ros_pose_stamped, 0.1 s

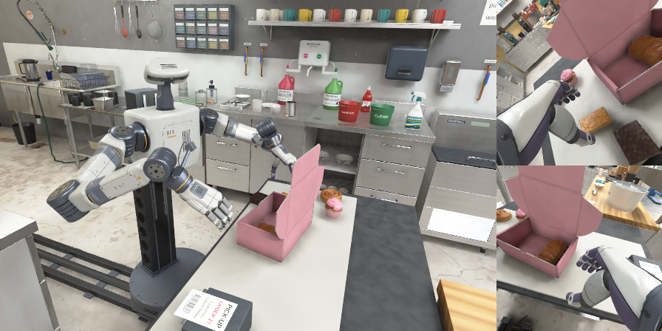R 593 -240 1010, -9 43 -90, 98 21 0, 58, tips 15 10 124, 21 83 125, 4 83 125, -12 84 122, -27 86 109. L 566 162 965, 6 -9 -99, -100 -6 -6, 83, tips 15 2 124, 21 -96 125, 4 -96 126, -12 -96 122, -27 -94 107. Camera 1129 -775 1484, -57 72 -39, 77 63 3
right_pose: {position: {x: 0.5934, y: -0.2400, z: 1.0102}, orientation: {x: -0.610, y: -0.759, z: -0.142, w: 0.175}}
right_gripper: {position: 0.0578}
right_thumb: {thumb_x: 0.0151, thumb_y: 0.0104, thumb_z: 0.1244}
right_index: {index_x: 0.0210, index_y: 0.0832, index_z: 0.1252}
right_middle: {middle_x: 0.0041, middle_y: 0.0833, middle_z: 0.1252}
right_ring: {ring_x: -0.0124, ring_y: 0.0840, ring_z: 0.1217}
right_little: {little_x: -0.0275, little_y: 0.0859, little_z: 0.1089}
left_pose: {position: {x: 0.5661, y: 0.1621, z: 0.9646}, orientation: {x: 0.727, y: -0.685, z: 0.053, w: 0.010}}
left_gripper: {position: 0.0833}
left_thumb: {thumb_x: 0.0149, thumb_y: 0.0022, thumb_z: 0.1244}
left_index: {index_x: 0.0209, index_y: -0.0962, index_z: 0.1252}
left_middle: {middle_x: 0.0038, middle_y: -0.0961, middle_z: 0.1255}
left_ring: {ring_x: -0.0125, ring_y: -0.0960, ring_z: 0.1220}
left_little: {little_x: -0.0272, little_y: -0.0940, little_z: 0.1074}

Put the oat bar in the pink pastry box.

right_pose: {position: {x: 0.5936, y: -0.2404, z: 1.0098}, orientation: {x: -0.610, y: -0.759, z: -0.142, w: 0.175}}
right_gripper: {position: 0.0577}
right_thumb: {thumb_x: 0.0152, thumb_y: 0.0098, thumb_z: 0.1245}
right_index: {index_x: 0.0209, index_y: 0.0835, index_z: 0.1253}
right_middle: {middle_x: 0.0041, middle_y: 0.0833, middle_z: 0.1250}
right_ring: {ring_x: -0.0125, ring_y: 0.0847, ring_z: 0.1218}
right_little: {little_x: -0.0279, little_y: 0.0865, little_z: 0.1088}
left_pose: {position: {x: 0.5653, y: 0.1646, z: 0.9634}, orientation: {x: 0.733, y: -0.679, z: 0.049, w: 0.011}}
left_gripper: {position: 0.0838}
left_thumb: {thumb_x: 0.0149, thumb_y: 0.0021, thumb_z: 0.1245}
left_index: {index_x: 0.0208, index_y: -0.0966, index_z: 0.1251}
left_middle: {middle_x: 0.0038, middle_y: -0.0968, middle_z: 0.1255}
left_ring: {ring_x: -0.0124, ring_y: -0.0961, ring_z: 0.1219}
left_little: {little_x: -0.0281, little_y: -0.0971, little_z: 0.1059}
